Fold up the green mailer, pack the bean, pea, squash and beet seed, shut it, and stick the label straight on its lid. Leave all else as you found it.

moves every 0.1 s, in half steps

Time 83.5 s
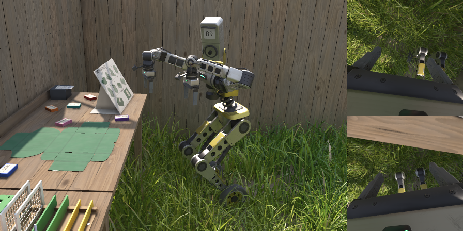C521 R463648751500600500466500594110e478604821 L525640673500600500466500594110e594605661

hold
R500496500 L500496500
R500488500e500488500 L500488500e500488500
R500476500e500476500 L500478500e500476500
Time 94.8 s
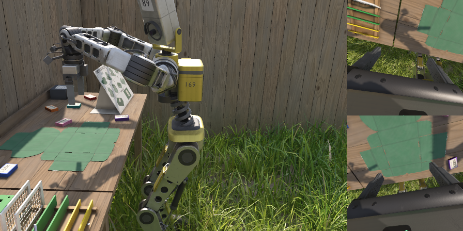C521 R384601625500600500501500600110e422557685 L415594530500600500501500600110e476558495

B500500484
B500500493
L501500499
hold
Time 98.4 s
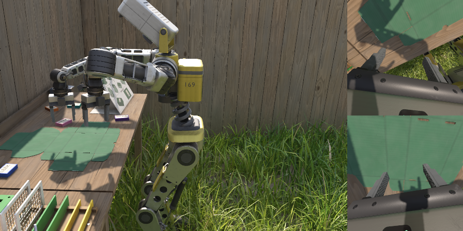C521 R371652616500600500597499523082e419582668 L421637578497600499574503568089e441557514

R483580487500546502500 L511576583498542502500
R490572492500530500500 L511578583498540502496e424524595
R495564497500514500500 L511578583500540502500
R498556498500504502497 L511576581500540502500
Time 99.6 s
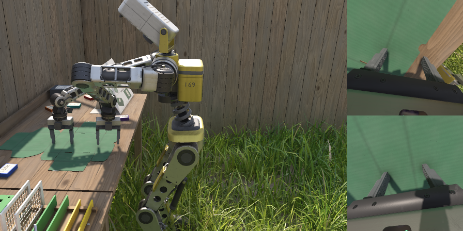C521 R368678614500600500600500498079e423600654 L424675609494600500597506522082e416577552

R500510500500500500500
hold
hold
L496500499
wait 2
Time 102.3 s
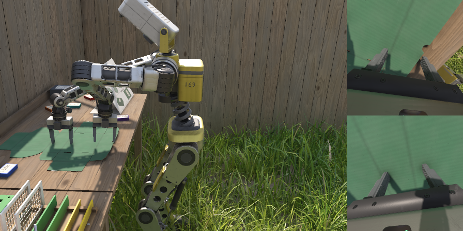C521 R367678614500600500600500498079e424601652 L421672609492600500597508522079e417576550

L516530501499500506500
L502522500499500506500e497510515
L488512500e499502504
L482504499500500502500
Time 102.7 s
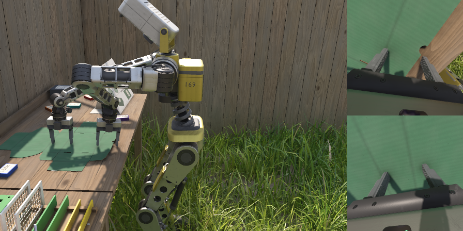C521 R367678614500600500600500498079e424601652 L423677609488599500597512522079e416579553

L482494499500500512500e501506492
L482486499500500524500e501514494
L488478500500500533500
L488470500500500536500
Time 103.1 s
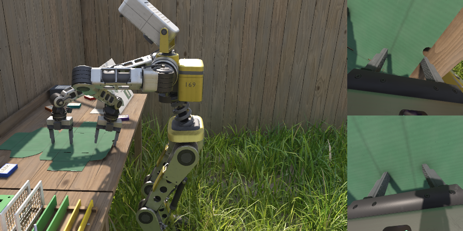C521 R367678614500600500600500498079e424601652 L421674609473596500594526522080e416580552

L484468501501500528500
L480466500501500516500
L472466501501498508500
L465470500501498504492
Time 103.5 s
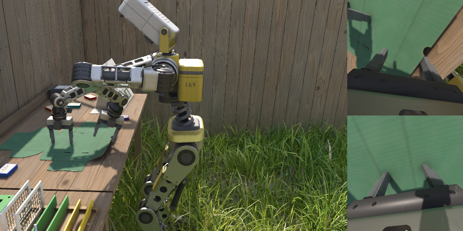C521 R367678614500600500600500498079e424601652 L419668609460592501590538521080e416577553

L460474501500498498500
L458480502499498494481
L458488504501500492500
L460496503500500490484
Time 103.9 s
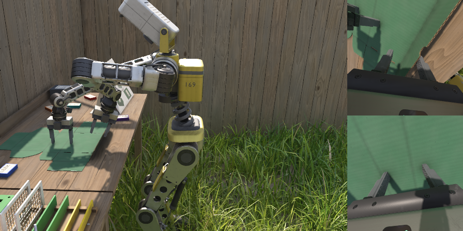C521 R367678614500600500600500498079e424601652 L412662609464593501591535522056e417572550

L460502505
L460508503499498496500
L456514502e499502504
L449520501e497506509
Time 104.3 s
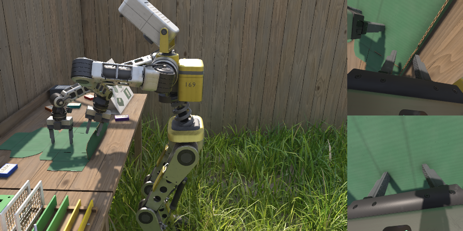C521 R367678614500600500600500498079e424601652 L405663610468595501592531522041e417572549

L453526500
L460532501
L467534500
L478532500
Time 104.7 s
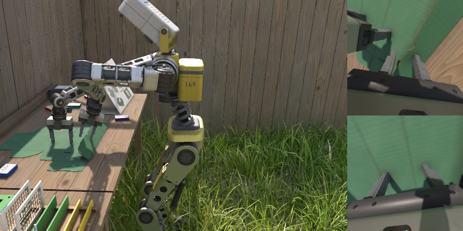C521 R367678614500600500600500498079e425601651 L397667610468595501592531522040e417575550

L482530499
L482532499
L484532499
hold
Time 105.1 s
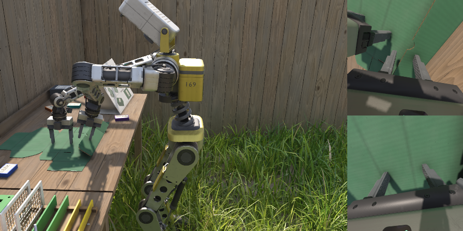C521 R367678614500600500600500498079e425601651 L396669611469595502593530522040e417577550

hold
L490522500
L500504498497498496500
L510484500499500492500
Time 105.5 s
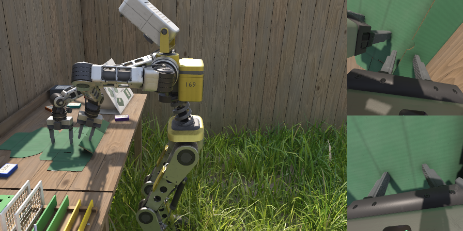C521 R367678614500600500600500498079e425601651 L396669611470595501593529522040e417576550

L528472499499500494500
L547468500e505468495
L557478498
L557492498
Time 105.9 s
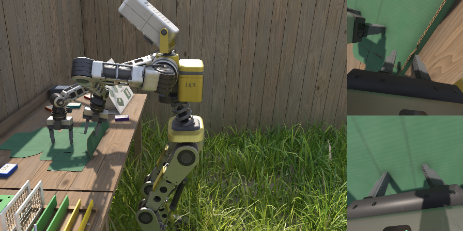C521 R367678614500600500600500498079e424601652 L406663610472596501594527522040e418571549

L536498499
L512502500
hold
hold
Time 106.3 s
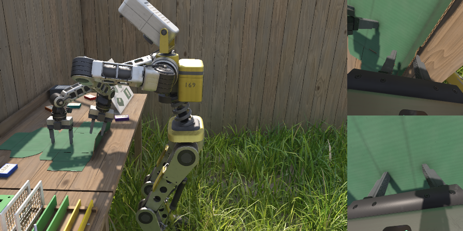C521 R367678614500600500600500498079e424601652 L411663610472596501594527522040e418571549

L498502500
hold
L498504500
L496504501
L496504501
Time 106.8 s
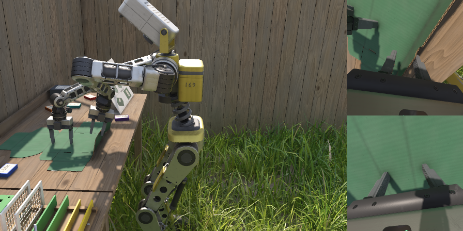C521 R367678614500600500600500498079e424601652 L411663610472596501594527522040e417571549

hold
hold
R507504503 L522482500499500484500
R510478508500502502489 L542464498501496469500
R516460521499504508500 L535464490502478475500
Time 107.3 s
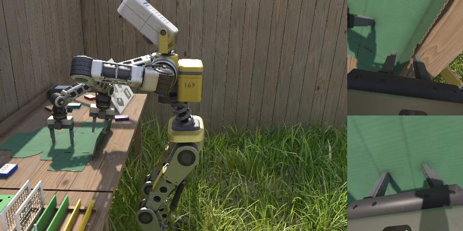C521 R368676615500600500600500498079e422599658 L415659610483598500596517523040e418569547

R522452533498506513500 L519474480503460485500
R525456538498508513500e485436586 L508480476504452489500e509490472
R531454545500508512480 L505486471504440491500e511490470
R539446556499510516500 L505494462505422493500e512500467
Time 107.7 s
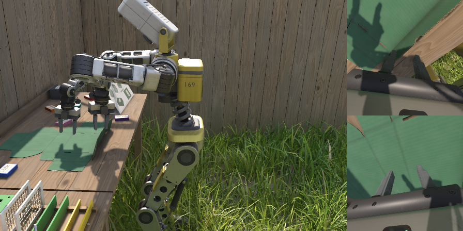C521 R374666623489599500599511492054e419585678 L418654605492600499583507556040e420567541

R550444564499512516491 L507498458505410493500e516504454
R559448567499510516500 L506498456505404495500e519502450
R569460567499508514496 L506500454508400497500e523502449
R578474563500506510500 L504500457508400501500
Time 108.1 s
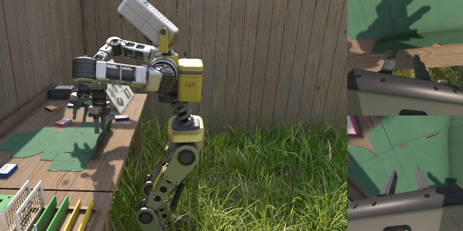C521 R386655637476597500596523484041e423570698 L419654595497600500526501596040e425568530

R586488558501504504500 L502502457511400504500
R591500553 L502504457512400508500
R592506550 L502504457512402512500e535512449
R592506548 L502504457513402516500e536516453
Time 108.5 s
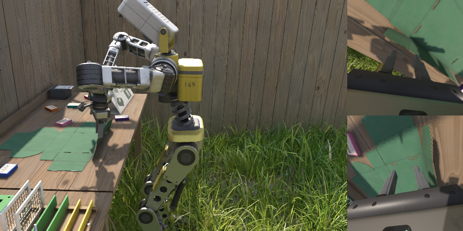C521 R405653649474597500595526483041e431567712 L420654586489599504455492589040e432570518

R587508545 L500506457513402518500e536526451
R574506537 L500506457513402518500e535544455
R554506527e522514533 L500504465511420514500e528548462
R525504514e511514518 L501502482505458507500
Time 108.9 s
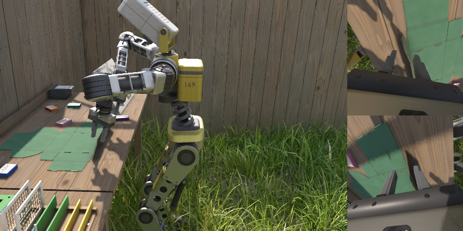C521 R421655657474597500595525483041e437568721 L420655577475597501411476539040e439578509

hold
R500500500500500500500
hold
hold
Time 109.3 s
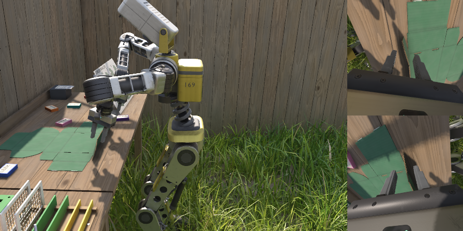C521 R422655658474597500595525483041e437569722 L420655577474597500409476535040e440579508

hold
hold
hold
L502500500
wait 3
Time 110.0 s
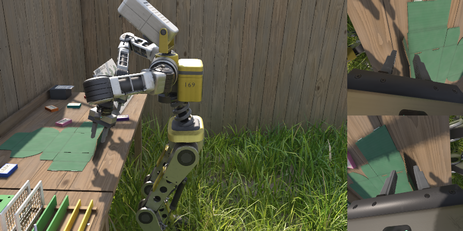C521 R422655658474597500595525483041e437569722 L420655577474597500409476535040e440579508

R494524501501502506496 L494522499501498506496e500528500
R488546500500504510500e487548496 L488546500502498510500e500550498
R484558499e492562501 L484558499e504560501
R482554501 L482554501e501550504
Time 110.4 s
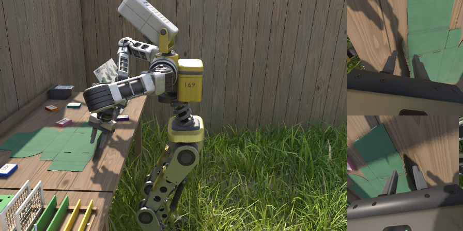C521 R419663658470595501594529481037e435577721 L418663577470595501410472534036e440587508

R488540502 L488538500
R494522501 L490520500
R498508498 L476502502
R500502498500500500464 L462490505500500500464
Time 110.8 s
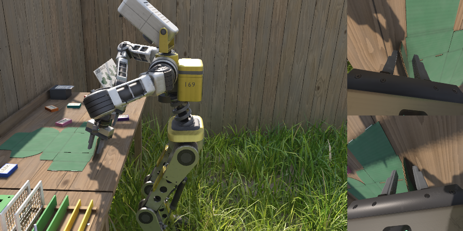C521 R418669658470595501594530481037e434581720 L414668577470595501410472534036e439591509

L470490503
hold
hold
R496500503502494498500 L504506499
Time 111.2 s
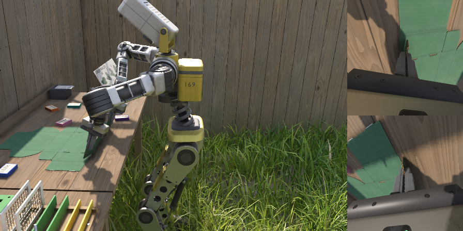C521 R418668658470595501594530481002e434581720 L410666578469595501410471533002e438590510

R482496501511464492500 L498506500497512492500
R465492500520430486500 L492506501493522485500
R459492495521418484500e494484491 L490506502493524483500
R460494491520416486500e495506493 L489506504493526483500e481486520
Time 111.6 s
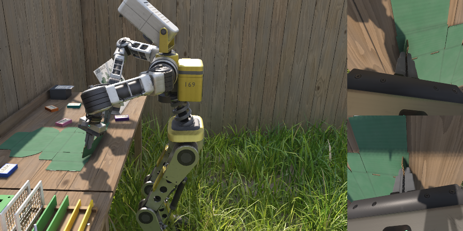C521 R412667658478598500595521524002e433576719 L408666578477597501413479544002e437588512

R460496483518408487500e484498477 L480506512489554484500e472482527
R461498477518400487500 L469506522485586484500e465484541
R469500473514412489500 L474508525486586488500e467490541
R477502476509430494500 L482510524490570492500e473492533
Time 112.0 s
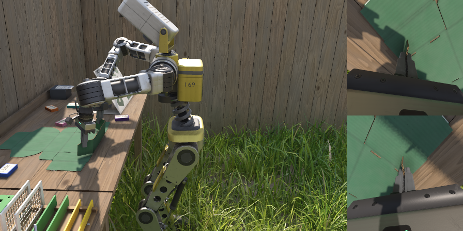C521 R404666653489599500559507580002e429574712 L402665582488599501444493583002e431584518

R484502479507440495500 L488510523493560493500
R486502476505438495500 L490510522493562493500
R488502468506420499500 L494510532491580496500
R494502458509398503500 L499508541492602499500e473498541
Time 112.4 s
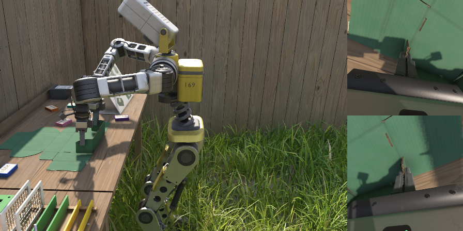C521 R401667648494600500513501599002e426575706 L400666588493600500491499600002e426583525

R504502455509388503500 L508510545492612499500e475494541
R513502457507388503500e489498475 L518510543492612499500e479494540
R520502464506394501500e491496471 L525510538492608499500e482496534
R525504471506400501500e493492475 L530512531492600499500e485496527
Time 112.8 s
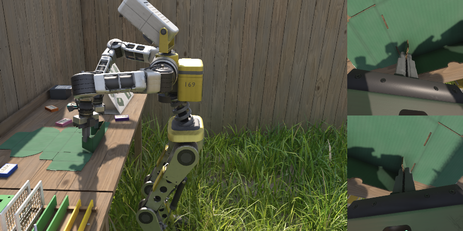C521 R404667638494600501436495577002e423575698 L403666597493600501567504574002e422581532

R525504479504414501500 L528512521492586499500
R522504486502432502500 L527512513494568499500
R515502491502452500500 L520510509496548499500
R511502496500468500500 L515510505496534499500
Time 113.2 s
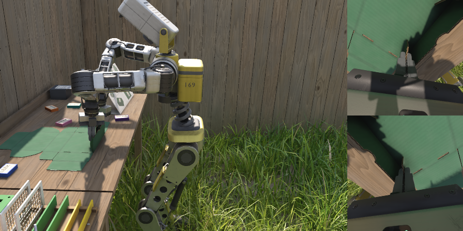C521 R408667635492600501407492537002e422573695 L408666600493600501594506533002e421580535

R509502496500478498500
L506510501498512500500
L504510501
hold
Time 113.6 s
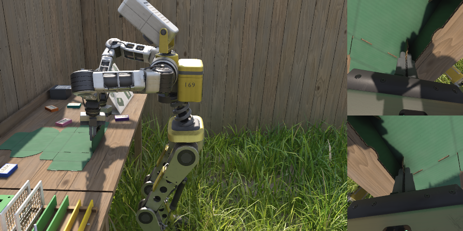C521 R409667635492600501405492531003e422573695 L408666600493600500596507526002e421580535

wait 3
R504502497500496498500 L502510500500500500500
R492500503496528499500 L491508494502468502500
R480500512492568501500 L475508486507428503500e504506489
R472498523490596500500 L465506474509398503500
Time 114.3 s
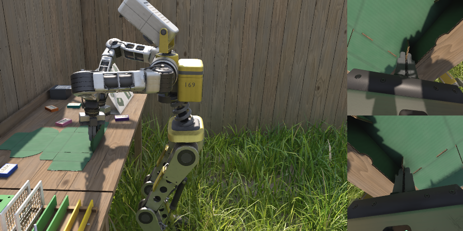C521 R407667636491600501415492552002e422574696 L407666600492600501588506547003e421580534

R472498534490610500500 L461508464509384503500
R475500539488612500500e513502536 L474508460508388501500
R483500542490608502500 L482510457508392501500e517510469
R492500536492590501500 L491510461506410501500
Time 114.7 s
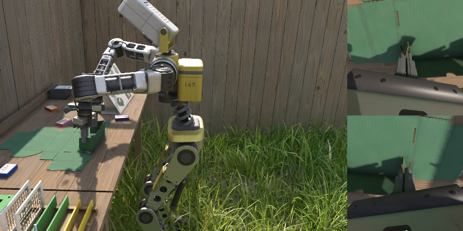C521 R402666644492600501479498598002e424574703 L400665592492600501525502597002e424582528

R497502527494568501500 L496510468504434501500
R497502515496538503500 L498510480502462500500
R497502505498512502528 L498510490500486500528
hold
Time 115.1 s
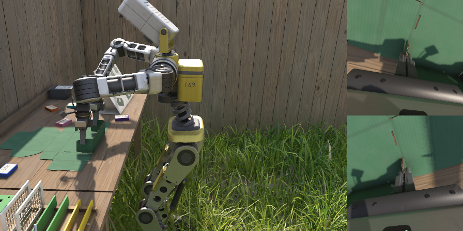C521 R401666648492600500511501599011e426575706 L400665588492600501494499600010e426584525

R498500498
hold
L502500500
hold
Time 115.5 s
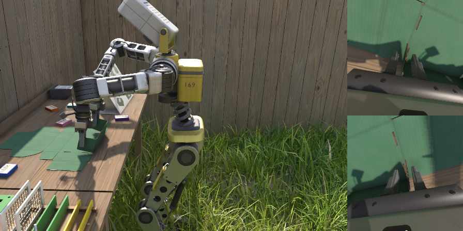C521 R401666647491600500510501599030e426575706 L400666588492600500494499600030e426584525

hold
R500468500 L500468500
R496438503500500500515 L496436499500500500515
R474434511498498498500 L472434491502502498500
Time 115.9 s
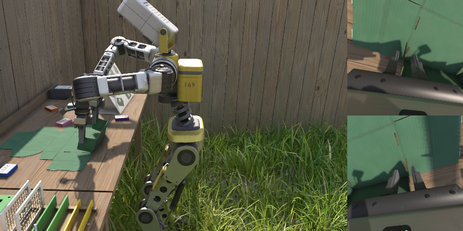C521 R401660648491600500510501599042e427571708 L399660588491600500494499600038e427581523

R447454522497496494525 L446454481503506495528e504476497
R421484533494492491500 L420484472504508491500
R407510537494490489513 L406510466506510491513
R402532534494492491500 L403532471505508493500
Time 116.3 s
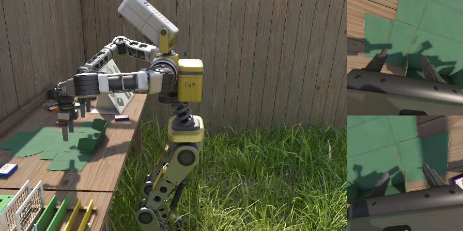C521 R385655654497600496505504600080e428573709 L384655582497600504499496600079e427580524

R407544525497492494500 L407544478503506495500
R419558515 L417556489502504498500
R432568506 L432566496
R455570500 L455570500e481538552
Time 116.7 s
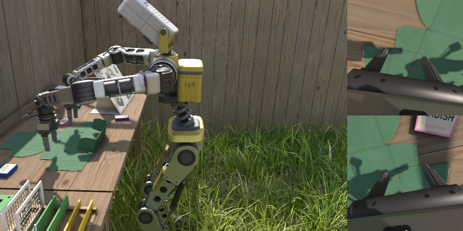C521 R368666658501600494502506600080e423586700 L366666579500600506502494600079e421589535

R477562498 L478564502e490532536
R492538499 L492538501
L498514500
hold
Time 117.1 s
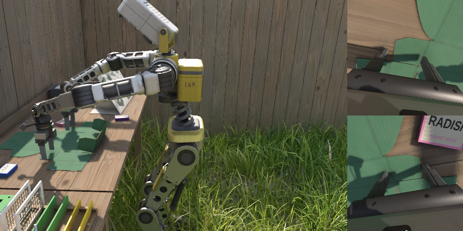C521 R365675658500600494502506600080e422592695 L363675579500600506502494600079e420594540

R500500500
R500502500 L500502500
R502510502500502500500 L497508505500502500500
R505516503498504500500 L496516509500504500500
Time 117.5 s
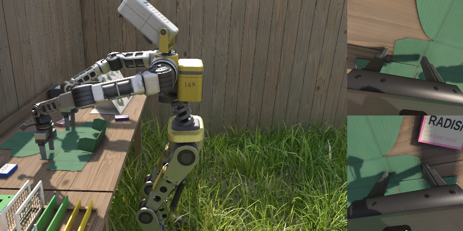C521 R365676658500600494503506600080e422592695 L363676580500600506502494600079e420594541

R502514502 L496516511
R501508496 L499510508
R500504490 L500502510
R500502488 L501502514
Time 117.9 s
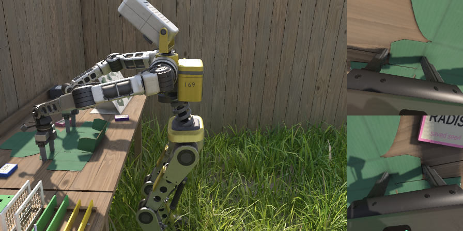C521 R365678657499600494504506600080e422593695 L362678582500600506504494600079e419596543

R500502488 L500502512
R500502490 L500500510
R500496490 L500496510
R500492490 L500490510
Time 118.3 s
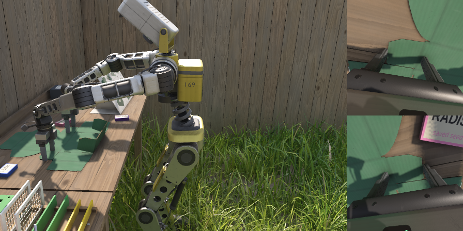C521 R365678657500600495504505600081e422593694 L362678582500600504503496600080e419596544

R500484488 L502484510
R500478488 L502478512504502499500
R499474486 L501474514
R501472484 L501472518
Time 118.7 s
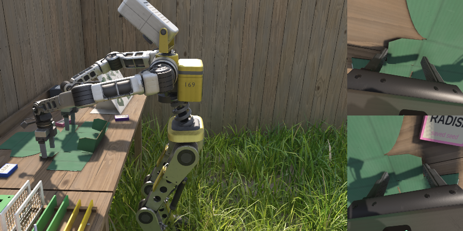C521 R365674656499600495504505600081e422591695 L362674583500600505504495600080e419594543

R500470480e497474496 L502470520
R500474480e495480493 L502474520
R500494490 L501496508506500499500
R501520506494500499500 L501520494508500499500
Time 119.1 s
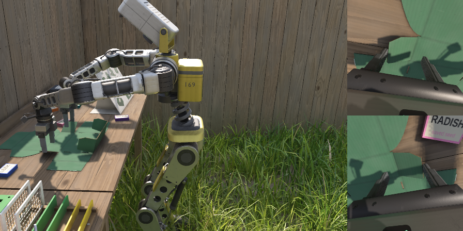C521 R365669655499600495504505600081e421587694 L362669584500600505504495600080e419592543

R501534518492500499500 L499532482508500499500
R502534522490500500500 L500534480508500501500
R501526516492500501500 L499526484506500501500
R501518504494500501500 L501520496506500499500
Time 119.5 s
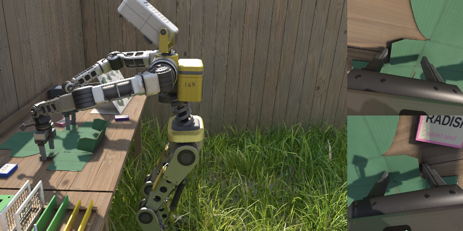C521 R365676658499599489504511599080e423592698 L362676581500599510504490599079e420596540

R498510490 L499510508
R499504486498500500500 L501504514502500500500
R499494484486500501500 L501494516514500499500
R500484490474500501500 L500486510526500499500e510500474
